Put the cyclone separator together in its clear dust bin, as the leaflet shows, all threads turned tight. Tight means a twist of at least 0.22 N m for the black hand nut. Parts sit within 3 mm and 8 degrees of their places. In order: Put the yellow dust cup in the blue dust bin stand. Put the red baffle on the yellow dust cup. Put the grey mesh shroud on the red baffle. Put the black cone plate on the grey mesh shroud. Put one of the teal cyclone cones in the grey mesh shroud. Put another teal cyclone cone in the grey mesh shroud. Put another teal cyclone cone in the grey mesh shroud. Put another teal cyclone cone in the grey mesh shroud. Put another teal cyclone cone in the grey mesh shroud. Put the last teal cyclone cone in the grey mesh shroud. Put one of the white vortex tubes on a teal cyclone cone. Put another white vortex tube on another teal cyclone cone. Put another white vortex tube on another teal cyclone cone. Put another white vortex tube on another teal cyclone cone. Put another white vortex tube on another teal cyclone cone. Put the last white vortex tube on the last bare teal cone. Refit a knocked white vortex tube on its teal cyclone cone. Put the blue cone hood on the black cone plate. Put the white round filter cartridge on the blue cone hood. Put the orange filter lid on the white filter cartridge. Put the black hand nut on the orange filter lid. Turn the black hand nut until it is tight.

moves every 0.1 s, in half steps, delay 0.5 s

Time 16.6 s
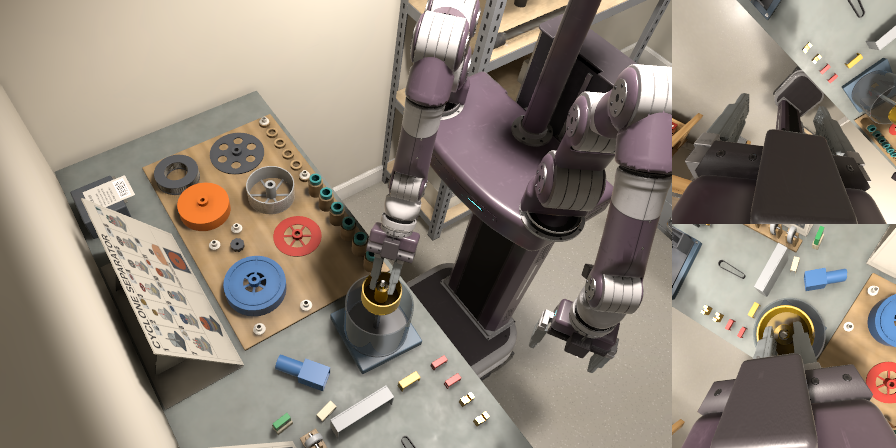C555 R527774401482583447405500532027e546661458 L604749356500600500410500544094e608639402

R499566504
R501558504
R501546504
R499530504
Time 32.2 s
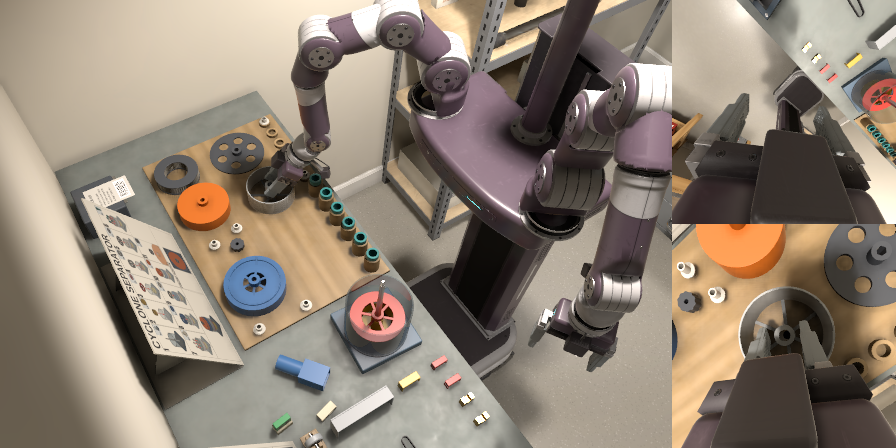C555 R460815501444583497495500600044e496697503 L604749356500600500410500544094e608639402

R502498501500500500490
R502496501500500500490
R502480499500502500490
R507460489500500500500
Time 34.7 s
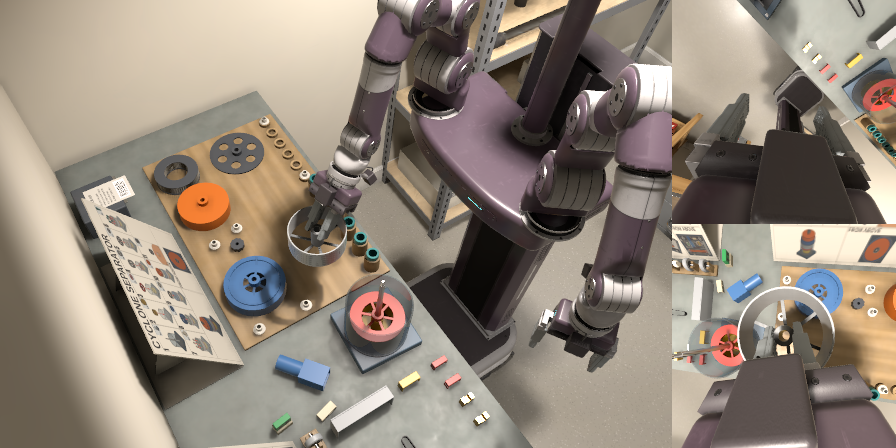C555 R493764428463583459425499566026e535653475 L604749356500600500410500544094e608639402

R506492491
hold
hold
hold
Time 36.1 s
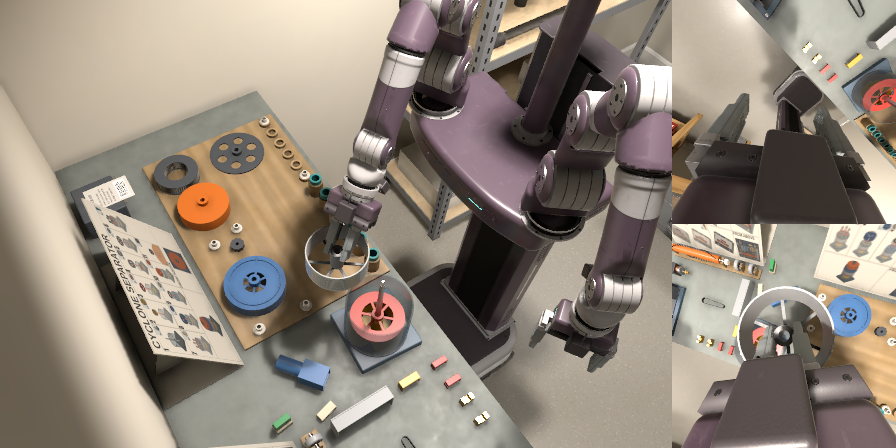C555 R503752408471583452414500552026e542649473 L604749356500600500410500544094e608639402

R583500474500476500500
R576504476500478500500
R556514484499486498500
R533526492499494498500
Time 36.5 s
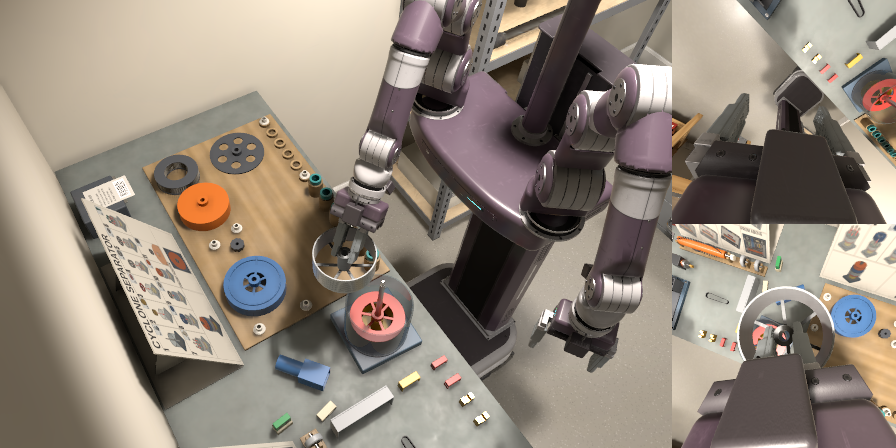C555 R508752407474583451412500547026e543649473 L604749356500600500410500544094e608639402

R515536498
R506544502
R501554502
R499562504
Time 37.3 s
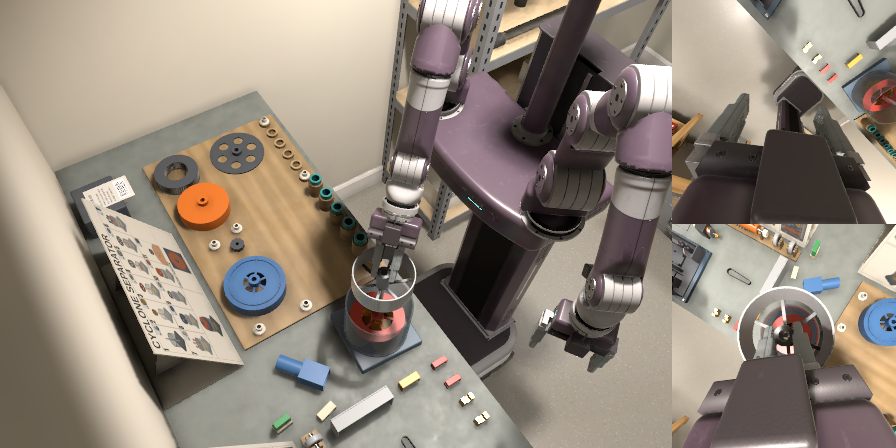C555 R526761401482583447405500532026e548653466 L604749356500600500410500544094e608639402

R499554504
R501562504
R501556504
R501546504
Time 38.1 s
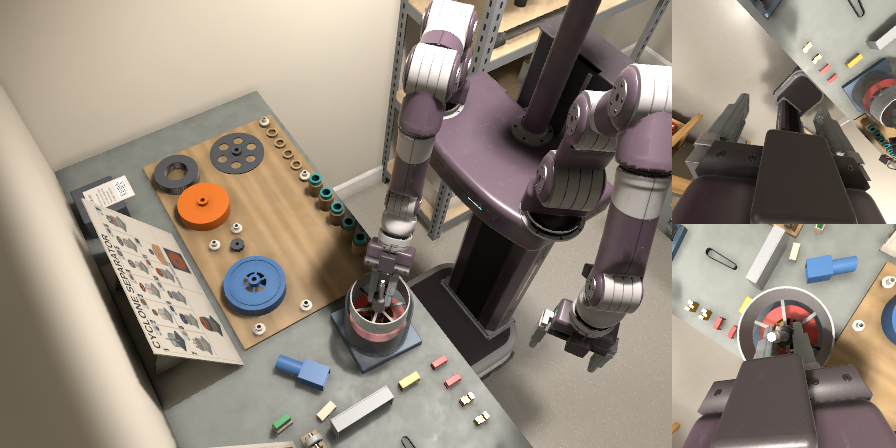C555 R526788401483583447405500532026e543672451 L604749356500600500410500544094e608639402

hold
R500502506502500501510
hold
hold
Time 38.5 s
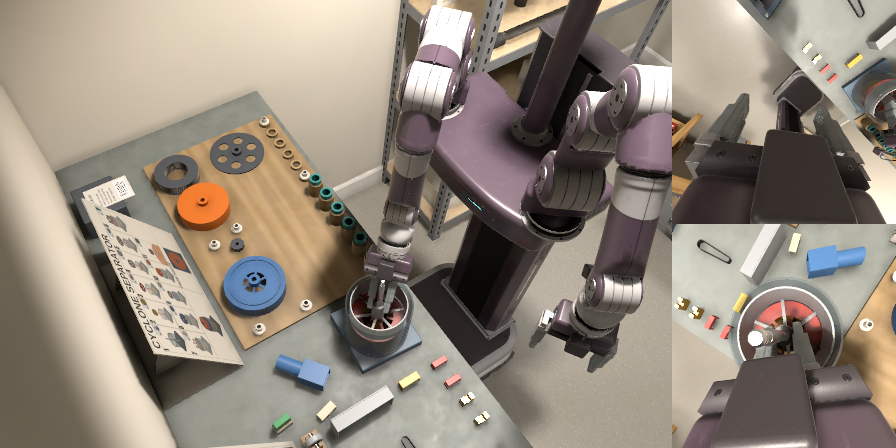C555 R526794401482583447405500531026e542678448 L604749356500600500410500544094e608639402

R499496502
R499494502
R504480509
R505462520
R496450538
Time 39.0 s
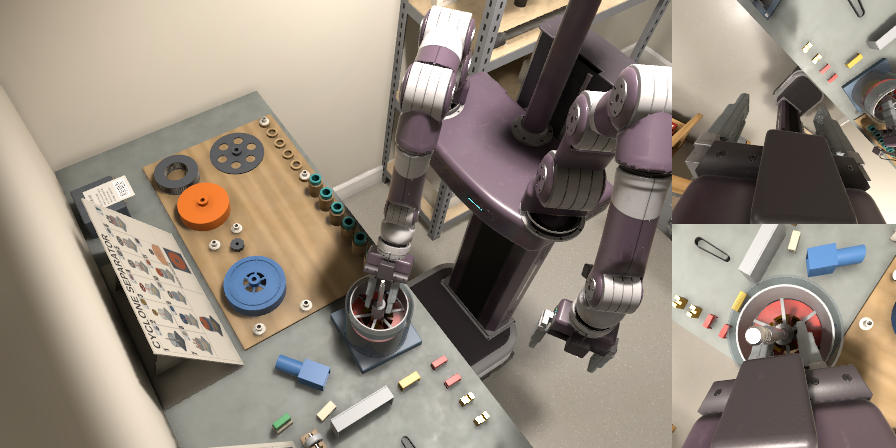C555 R526795401482583447405500531036e542679448 L604749356500600500410500544094e608639402

R483452558500504500508
R466474576500512500500
R448498588500520500500
R438514594500524500500
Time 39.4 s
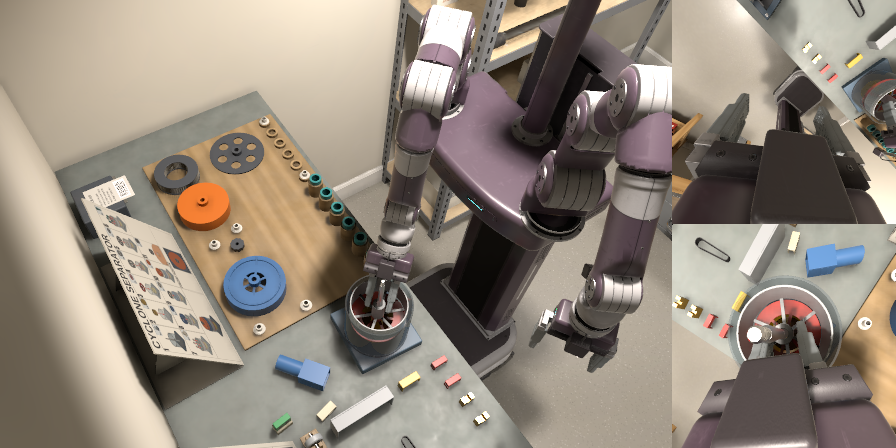C555 R527793402482583447405500532036e542677449 L604749356500600500410500544094e608639402

R435518593499526502500
R436520595499528502500
R436520597500530500500
R437520597500530500500
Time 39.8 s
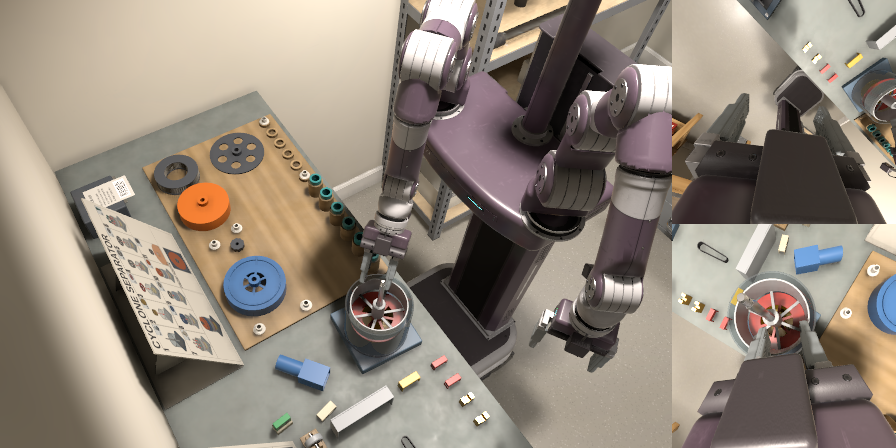C555 R523784413480583448406500535044e540668457 L604749356500600500410500544094e608639402

R436522597501532502500
R436522597501534502500e442524549
R436520597501534502500e445522554
R437520597501534502500e448522559
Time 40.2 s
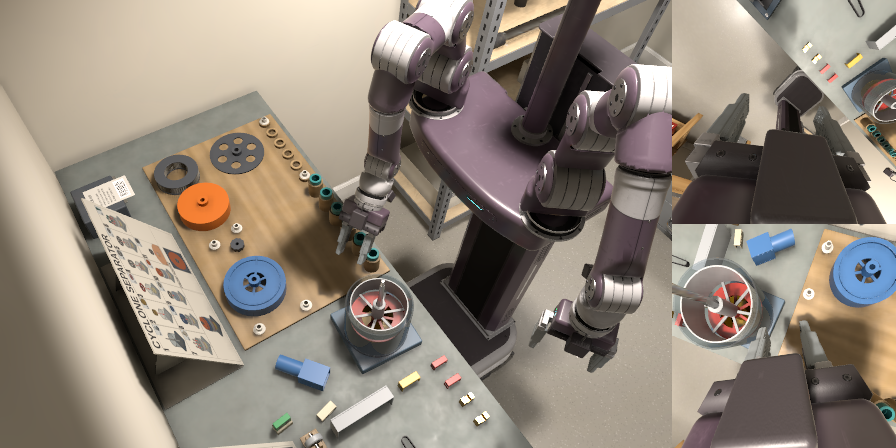C555 R510788431471583451414500551044e530670464 L604749356500600500410500544094e608639402

R437520597499534502500
R437518597500534500500
R439520598502534501500
R439520598502532501500
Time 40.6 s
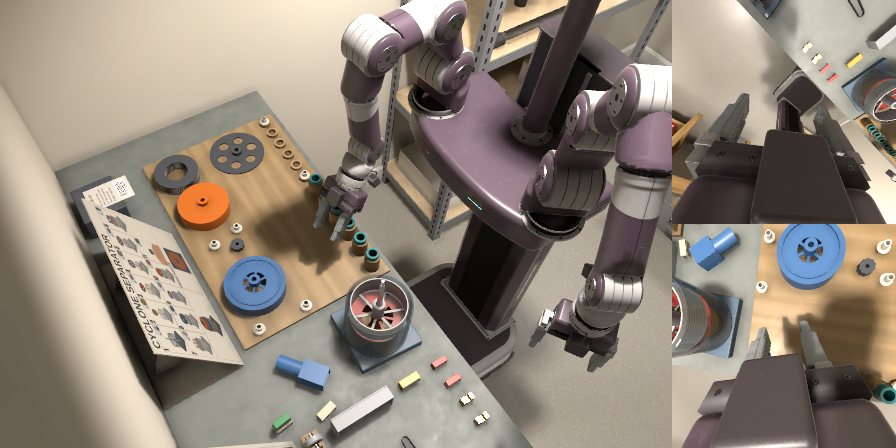C555 R497792451462583459427501569044e517675474 L604749356500600500410500544094e608639402

R439518598501530502500
R440518596501530502500
R440518596502528501500
R440518596502526501500
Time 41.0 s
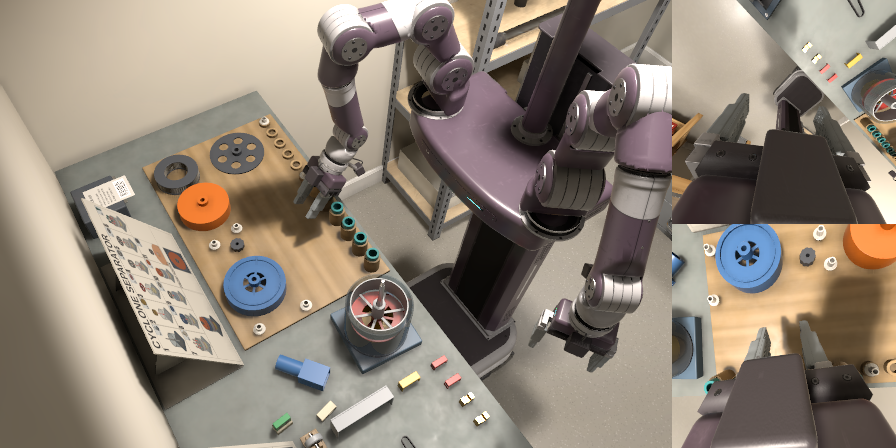C555 R483796471453582468445501584044e507679488 L604749356500600500410500544094e608639402

R439518598502524501500
R440518596502522501500
R442518596502520501500
R442518595501518502500
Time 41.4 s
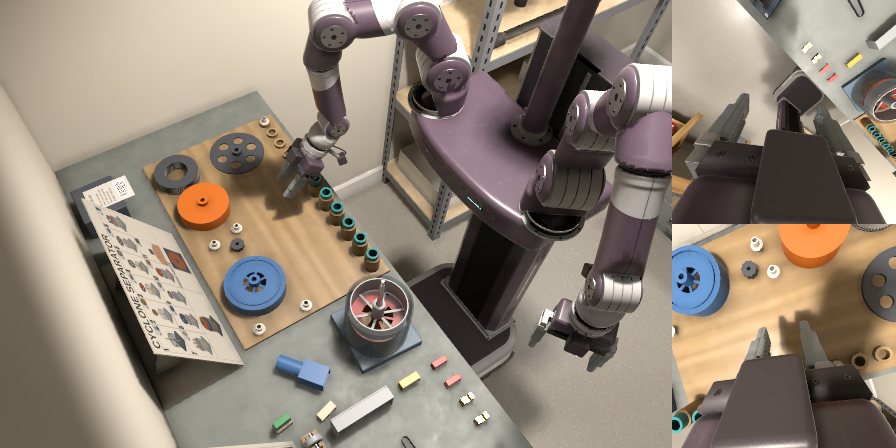C555 R470801490447582480465501594044e501684502 L604749356500600500410500544094e608639402

R442518595499518502500
R445518591500516500500
R449514584502514501500
R463510563502510501500
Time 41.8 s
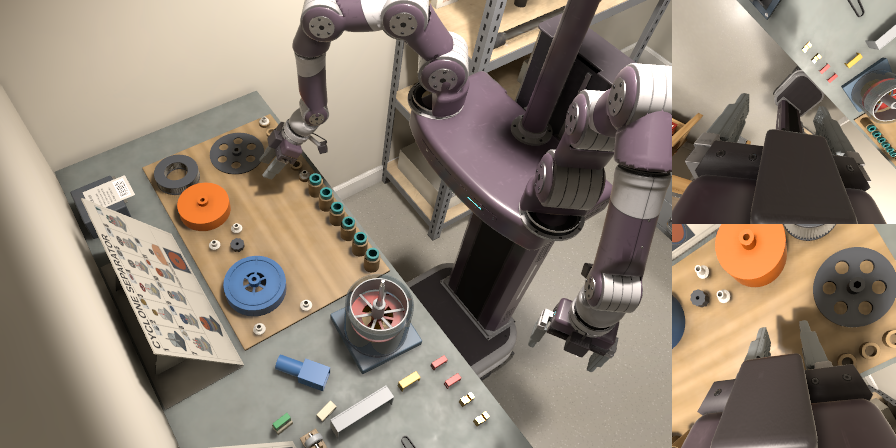C555 R457805510444582489481500598044e497688515 L604749356500600500410500544094e608639402

R477504540
R488500522
R496500509502502501500
hold
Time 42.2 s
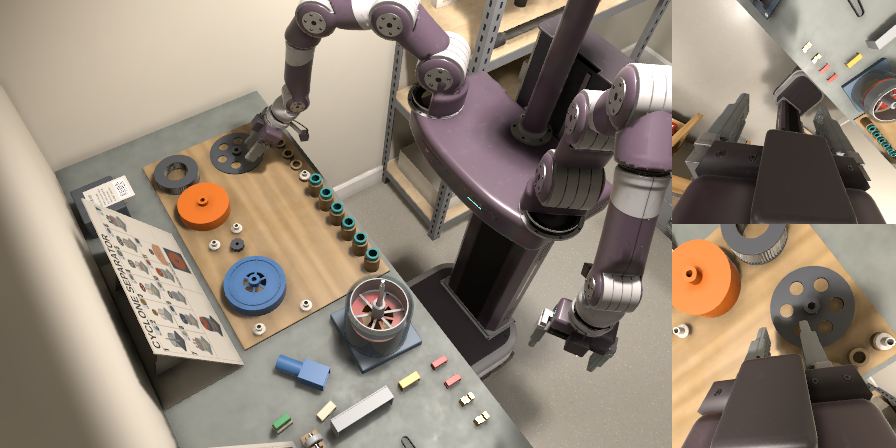C555 R443810531443582496494501600044e495696528 L604749357500600500410500544094e608639402

R502498501
hold
hold
hold
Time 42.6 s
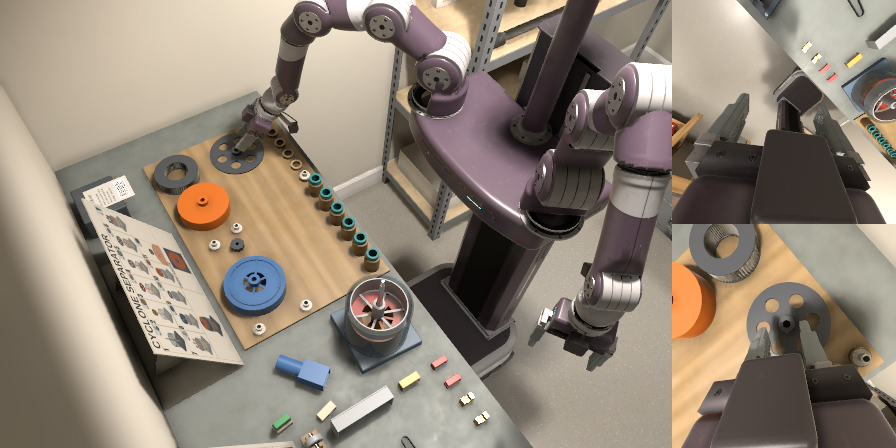C555 R439812539443582498497500600044e494698531 L604749357500600500410500544094e608639402

hold
R502498499
R503498497
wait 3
R494512500
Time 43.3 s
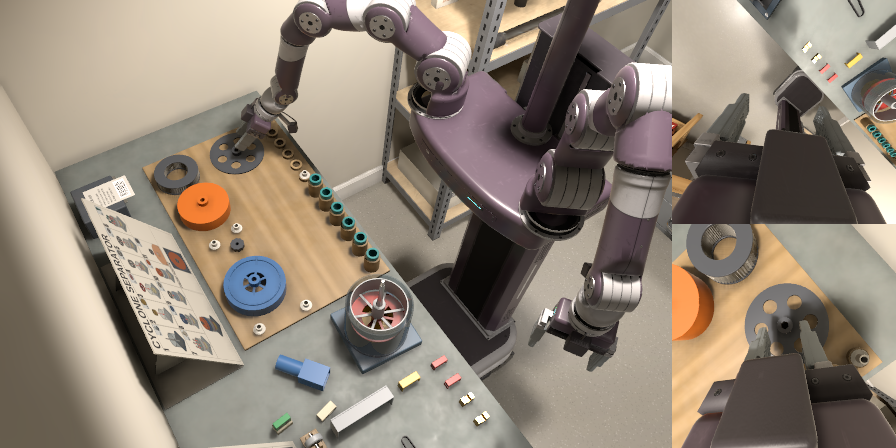C555 R438812539443582499497500600044e494699531 L604749357500600500410500544094e608639402

R485528500
R482538499
R479538501
R484528500
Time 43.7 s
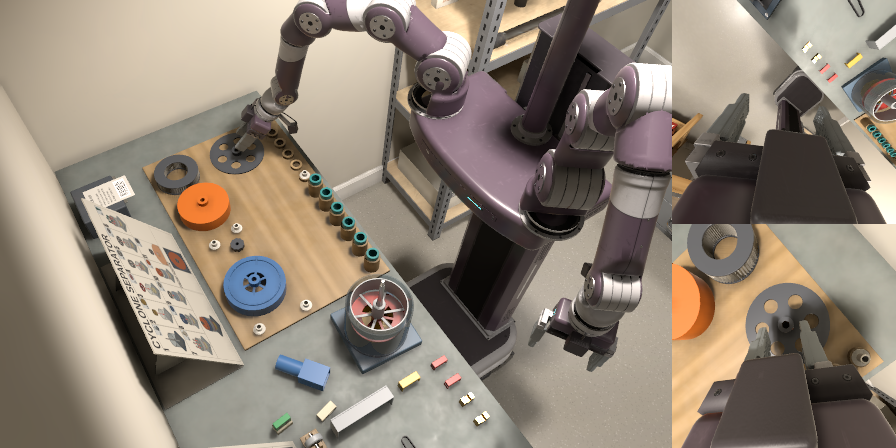C555 R439812539443582499497500600044e494698531 L604749357500600500410500544094e608639402

R490516499
hold
R500500500499500502500
R502498501
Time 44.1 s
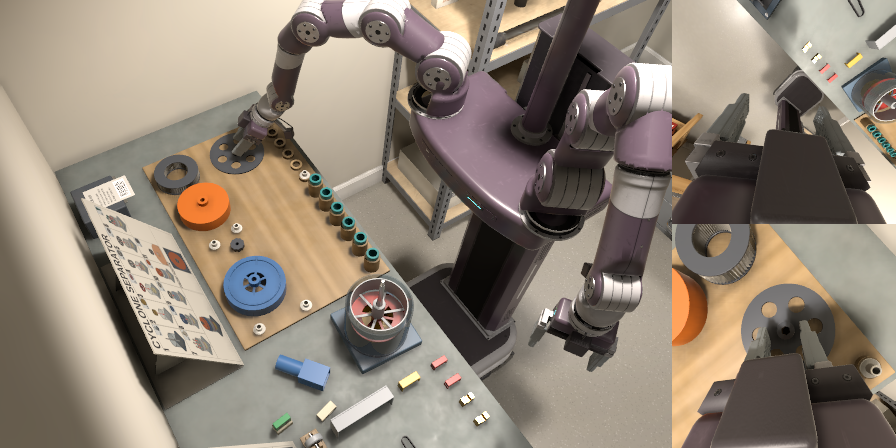C555 R435818538443582499497500600044e492704531 L604749357500600500410500544094e608639402

R502498501500500500460
R502498501500500500460
R502498499500500500476
hold
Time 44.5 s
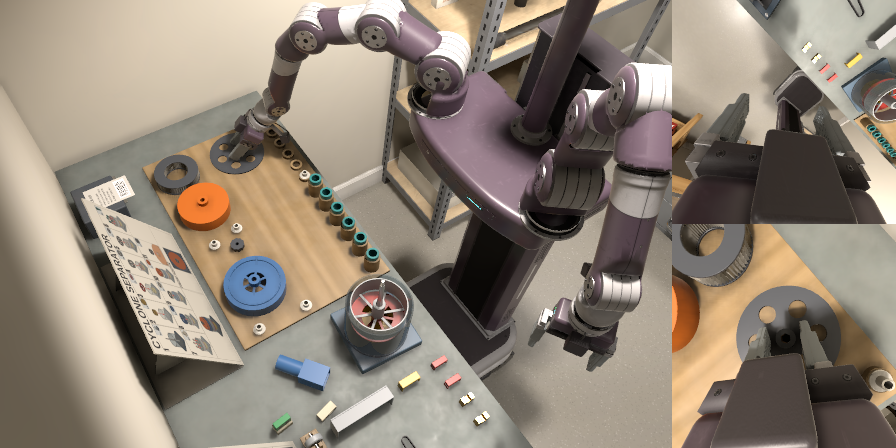C555 R433821539443582499497500600044e491709530 L604749357500600500410500544094e608639402

R502496499
R502482499
R504464491
R517450465500498500500
R533446436500494500500
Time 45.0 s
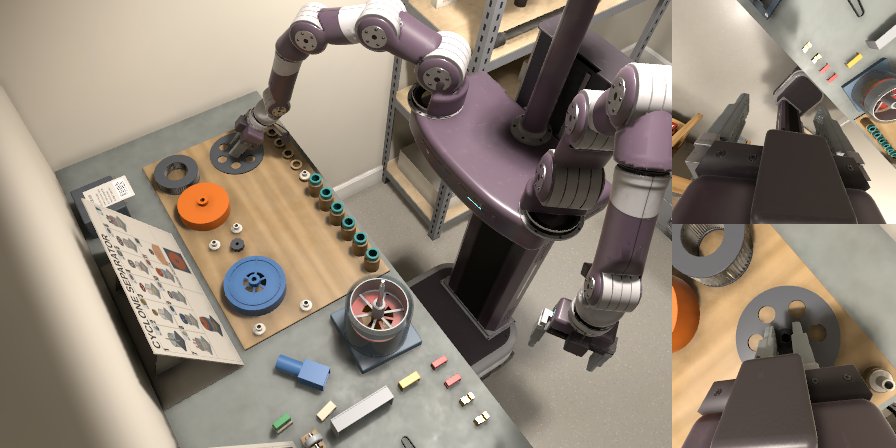C555 R433822538443582499498500600024e491709530 L604749357500600500410500544094e608639402

R543450416500488500500
R547454407498486499500
R547458407498484499500
R547460407498484499500
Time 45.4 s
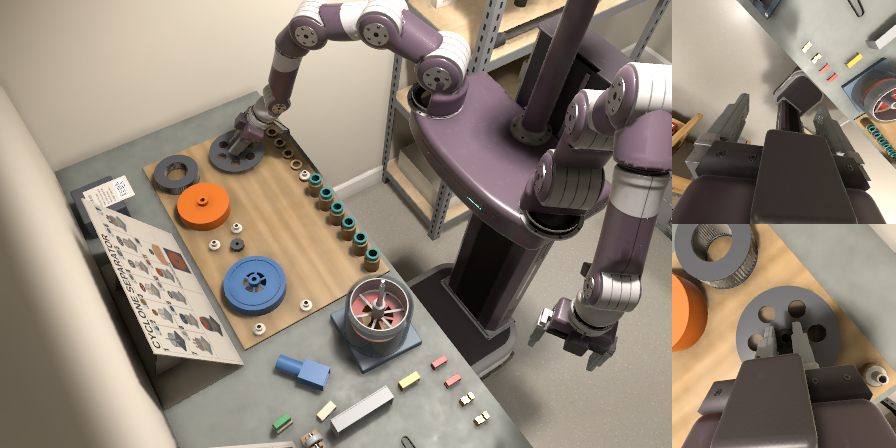C555 R434817537443582499497500600024e492706530 L604749357500600500410500544094e608639402

R547460405498482499500
R547460405498480499500
R548458403498480499500
R548458403500480500500
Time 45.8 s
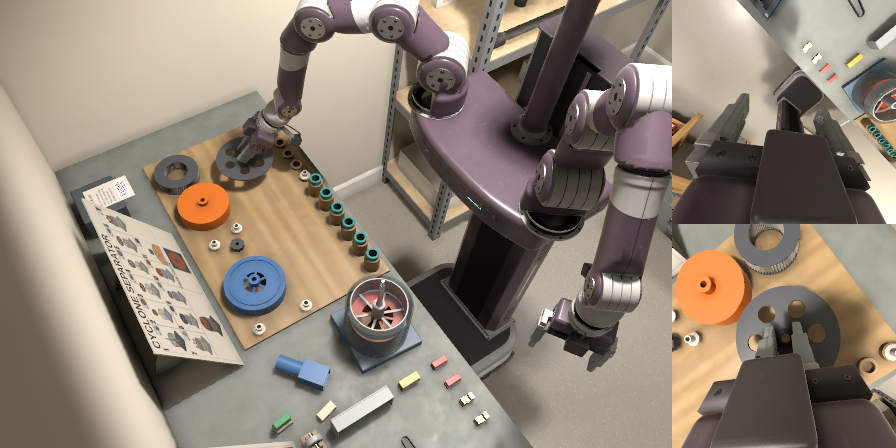C555 R442806520443582494490500599024e494693520 L604749356500600500410500544094e608639402

R547460405500478500500
R547458405498476499500
R548458403498476499500
R550458403498476499500
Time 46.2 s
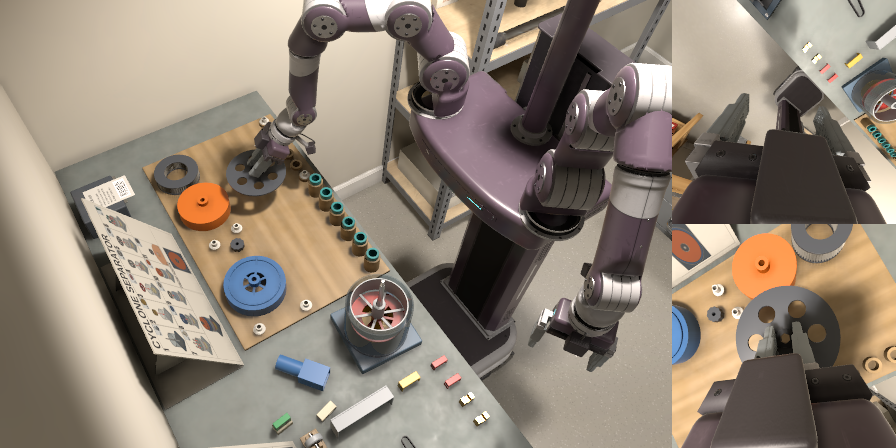C555 R452798500444582487477500597024e498683509 L604749356500600500410500544094e608639402

R549458405498474499500
R549458405498474499500
R547458405498474499500
R547458405498474499500
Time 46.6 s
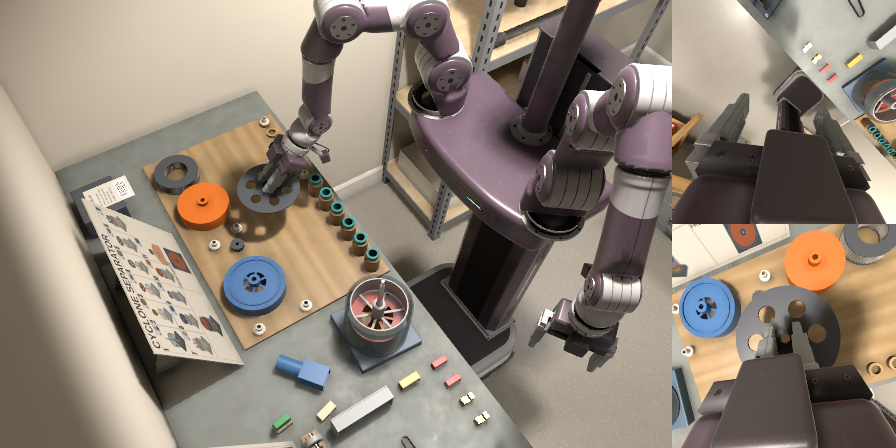C555 R462789480447582479462499593024e505674496 L604749356500600500410500544094e608639402

R549458407498476499500
R549458407498476499500
R549458405498476499500
R549458405498476499500
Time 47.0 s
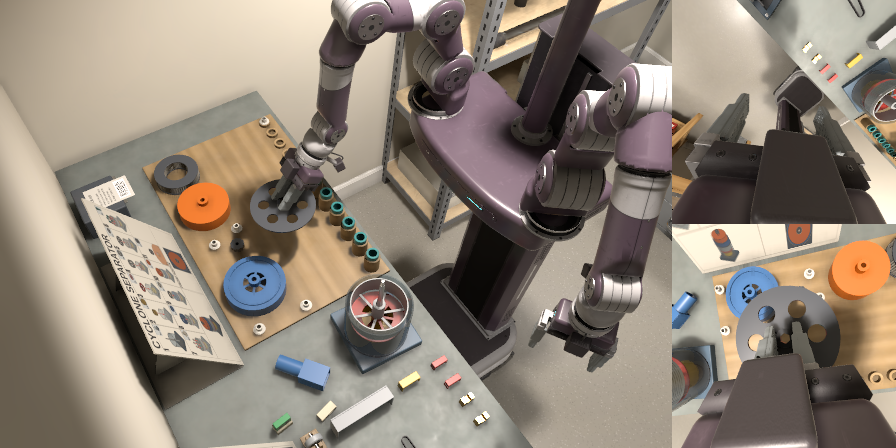C555 R472781460451582470447499585024e514666485 L604749356500600500410500544094e608639402

R549456407499476498500
R549456407499478498500
R548458411498478499500
R544462417498478499500
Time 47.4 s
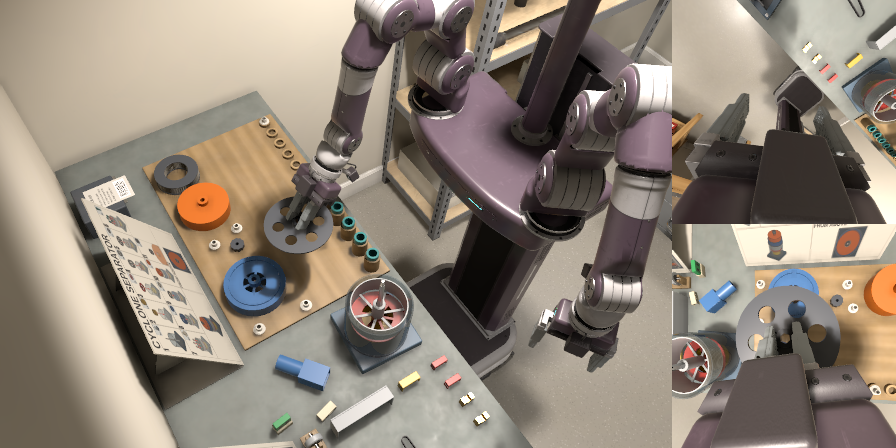C555 R482772440457582462433499574024e524660478 L604749356500600500410500544094e608639402

R535470439498484499500
R522480462498490499500
R511490482
R504494493
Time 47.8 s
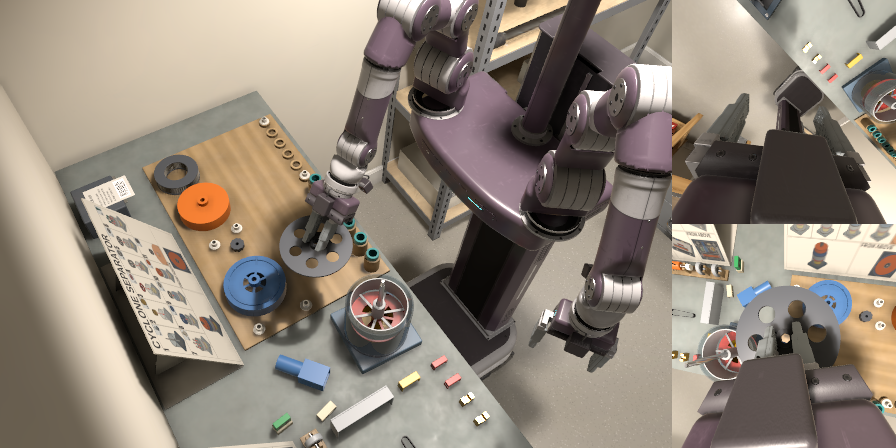C555 R493764421464582456422499563024e534655473 L604749356500600500410500544094e608639402

R502496499
hold
hold
hold
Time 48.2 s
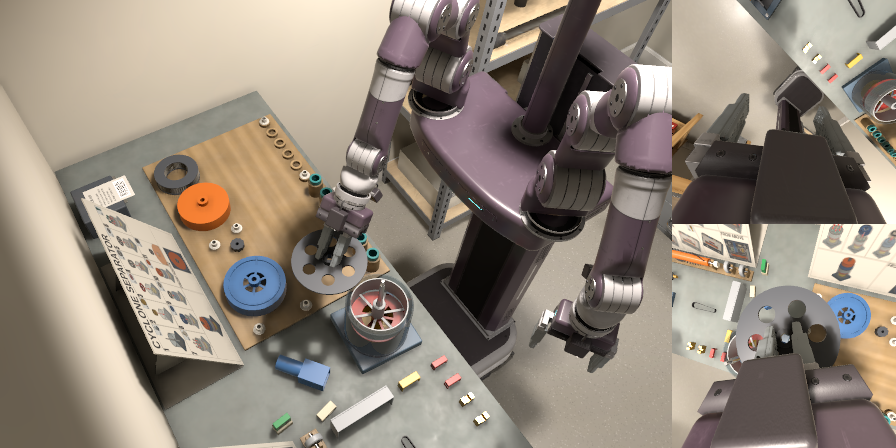C555 R499759409469582452416500554024e538653470 L604749356500600500410500544094e608639402

hold
hold
R498498506
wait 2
R501498504
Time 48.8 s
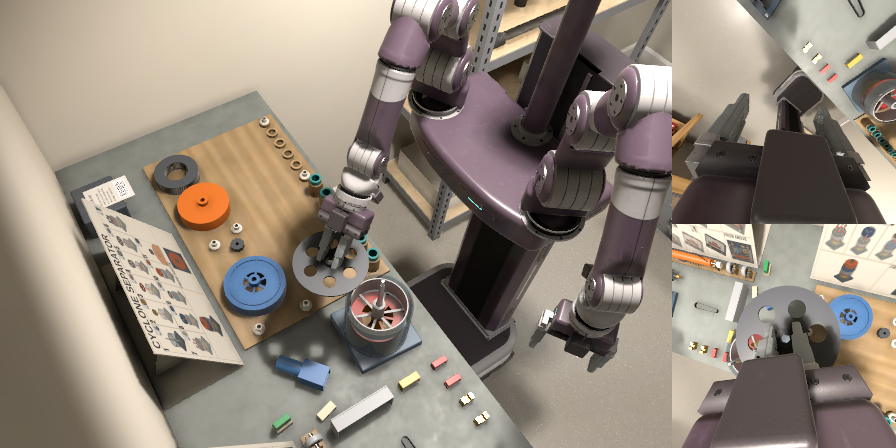C555 R499758408469582452416500554024e538653470 L604749356500600500410500544094e608639402

hold
R504498501500498500500
R522498495500494500500
R545498487500488500500
R570498479500482500500
R586498473500476500500
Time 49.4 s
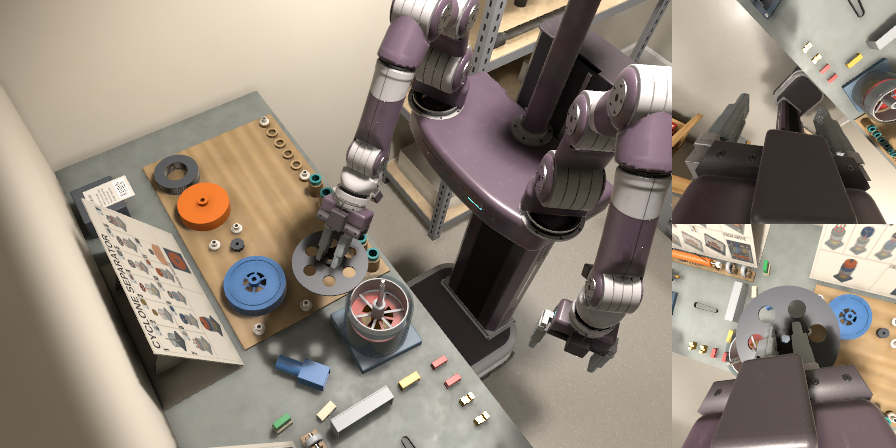C555 R499758409469582452416500554024e538653470 L604749356500600500410500544094e608639402

R592500472500474500500
R587504475500476500500
R565512482499482498500
R540520490499490498500
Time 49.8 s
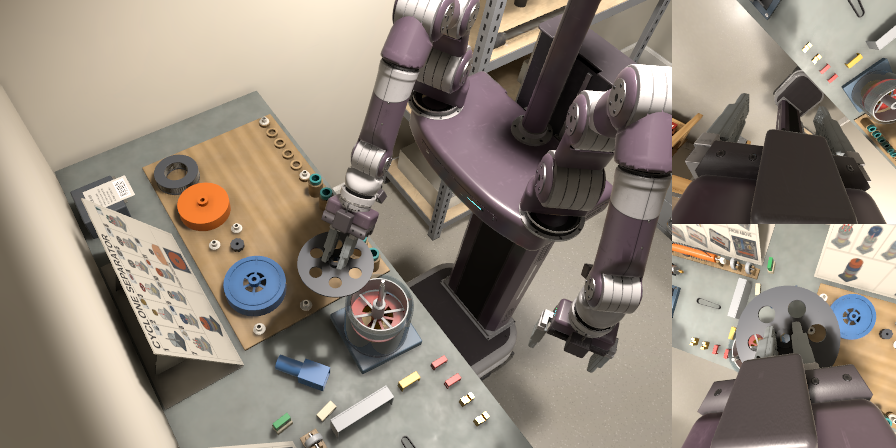C555 R503758407471582451414500551024e540653470 L604749356500600500410500544094e608639402

R519534497
R508546502
R501552502500494500500
R501556502500486500500
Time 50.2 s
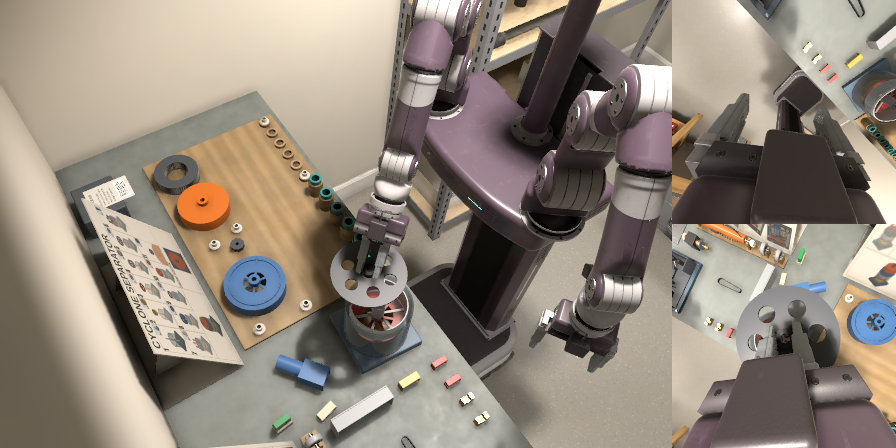C555 R521759401479582447406499535024e547652468 L604749356500600500410500544094e608639402

R499556502499476502500
R501550502499468502500
R501544504500470500500
R501538504499478498500
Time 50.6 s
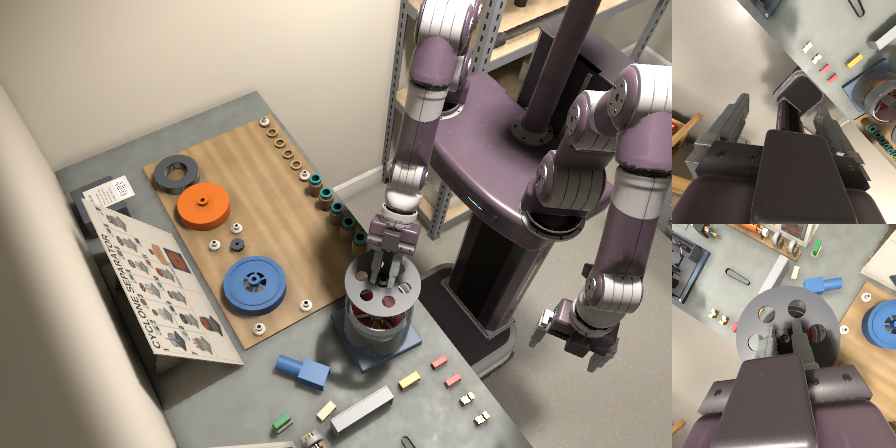C555 R526766400482582446405500531024e547657463 L604749356500600500410500544094e608639402

R501530504498488499500
R501524504
R499522504
R499516504502500501500
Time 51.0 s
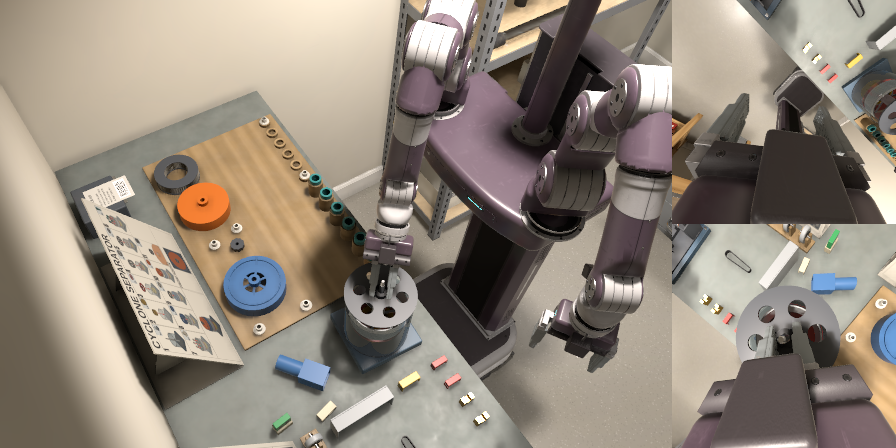C555 R527778399491582444401499515024e542665456 L604749356500600500410500544094e608639402

R499508504
hold
hold
R499500504500500500510
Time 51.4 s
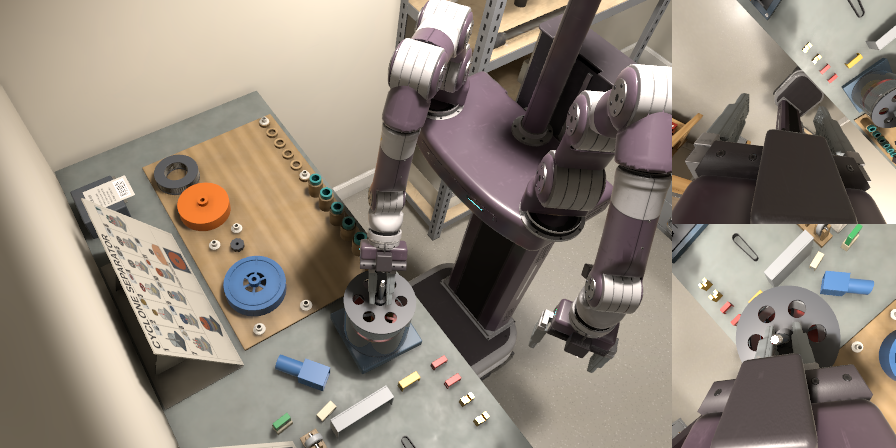C555 R527785400497582442400500505024e537672453 L604749356500600500410500544094e608639402

hold
hold
R499500504
R500492508
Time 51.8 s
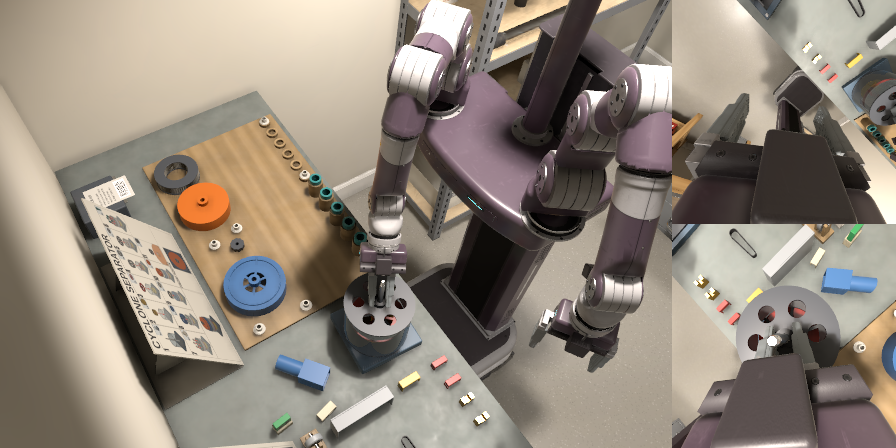C555 R527787400497582443400500505024e537673452 L604749356500600500410500544094e608639402

R501478519
R500468531502502501500
R502466542504506499500
R500476549511514499511
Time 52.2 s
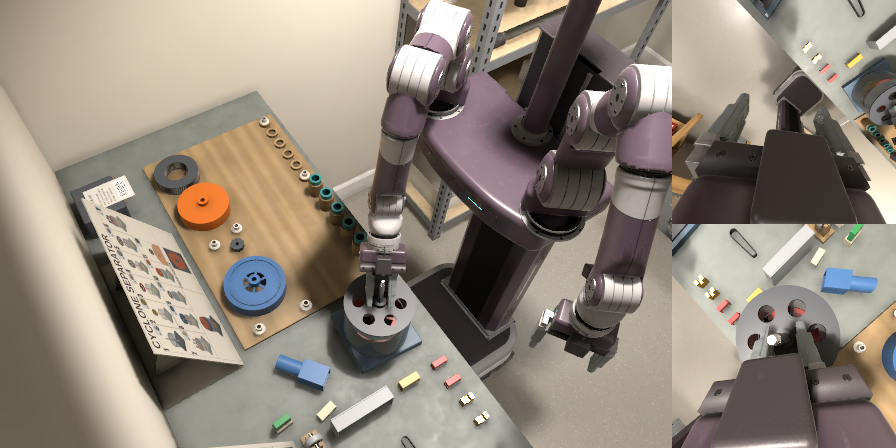C555 R527787400497582443400500505034e537673452 L604749356500600500410500544094e608639402

R497490553517522498500
R498504555523524498500
R498514557525524498500
R500524564528524497500
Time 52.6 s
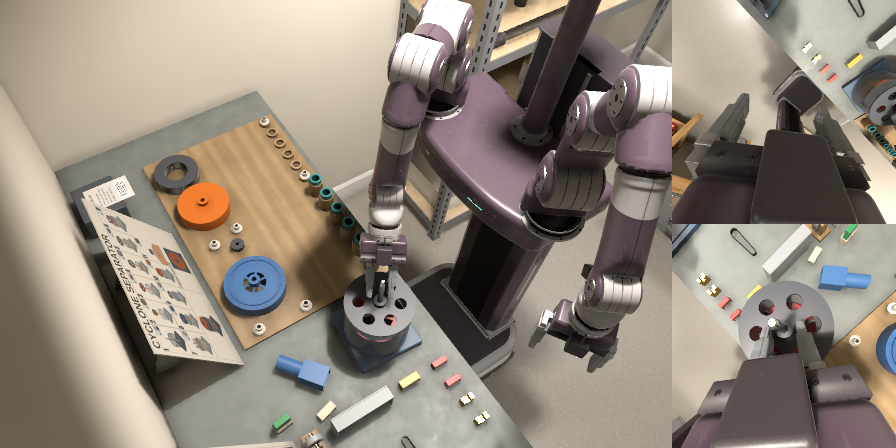C555 R527783404497582444400500506034e537669455 L604749356500600500410500544094e608639402

R501532568529522493500
R502540573529518491500
R501544577530514489500
R501544575531514485500
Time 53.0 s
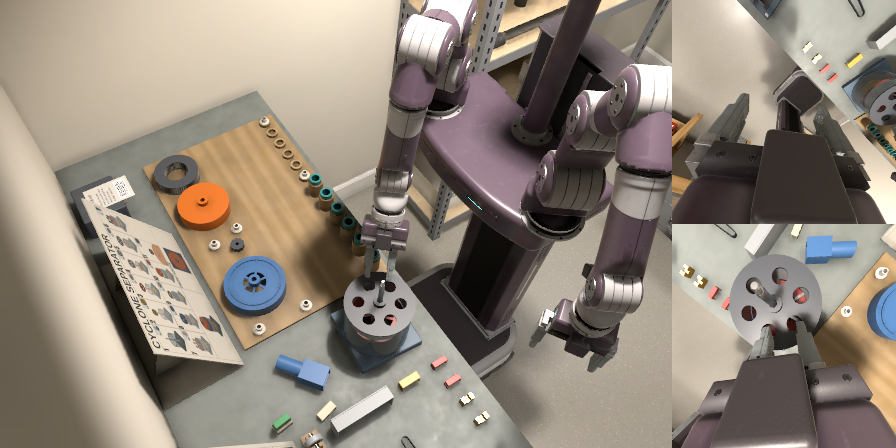C555 R526782415490589456402499520034e540664459 L604749356500600500410500544094e608639402

R501544575531514483500
R502538565526512486500
R500526548517508490500
R499514529510504494500
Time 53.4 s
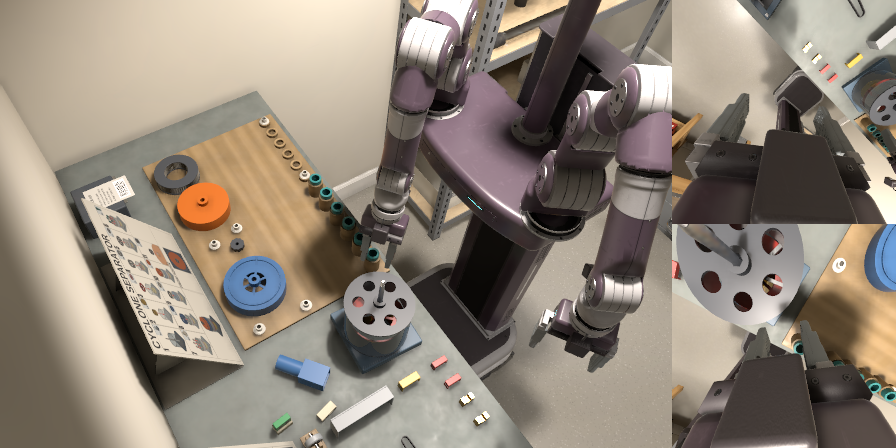C555 R526789429489597476406498534045e540665459 L604749356500600500410500544094e608639402

R500506515505502497500
R500500506
hold
hold
